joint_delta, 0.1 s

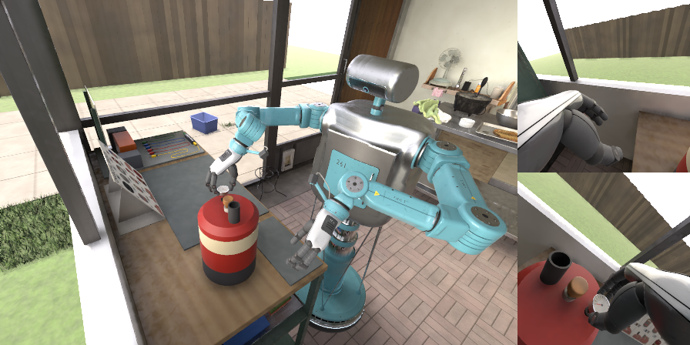R joints 94 37 -75 94 55 -91 68, 589 -207 327, 0 1 -100, 96 -28 0, 31, tips 15 24 124, 22 69 125, 4 71 125. L joints 89 34 -78 104 43 -80 115, 598 103 313, 31 -45 -84, -82 -57 0, 53, tips 15 -13 124, 21 -81 126, 4 -81 126. Torso joints 351. Base. Camera 980 342 832, -59 -59 -55, -73 69 5

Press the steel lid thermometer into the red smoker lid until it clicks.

R500500500500500500500485t502523493i499485496m501491497 L500500500500500500500499t500500500i500499500m500501500 B500500500
